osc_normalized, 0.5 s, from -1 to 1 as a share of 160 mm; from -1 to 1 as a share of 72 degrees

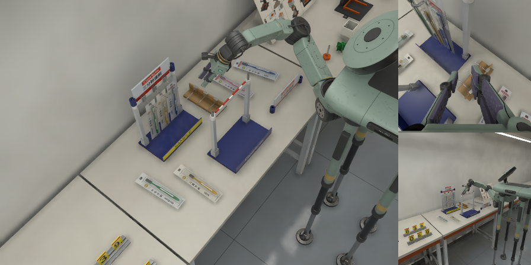R 700 246 223, 41 34 -85, 64 -77 1, 28. Base. Camera -109 1137 1611, 39 -40 -83, -77 -63 -6

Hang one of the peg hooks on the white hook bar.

[0.191, -0.236, -0.388, -0.048, 0.108, -0.399, 0.53, 0.000, 0.000, 0.000]
